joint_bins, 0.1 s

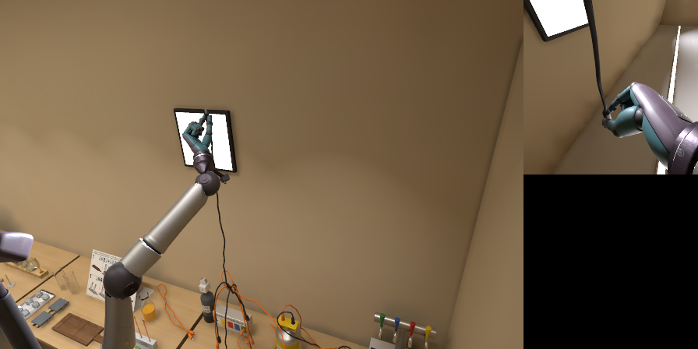R joints 48 17 29 45 108 52 154, 567 -118 2059, 62 -12 78, 20 98 -1, 2, tips 16 36 124, 17 59 126, 7 45 63, -10 44 55, -22 42 50. Torso joints 984. Base. Camera -303 -746 2353, 80 41 -44, 42 -91 -8

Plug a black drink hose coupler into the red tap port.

128 128 128 128 128 128 128 0 128 128 128 128 128 128 128 128 128 128 128 128 128 128 128 128 128 128 128
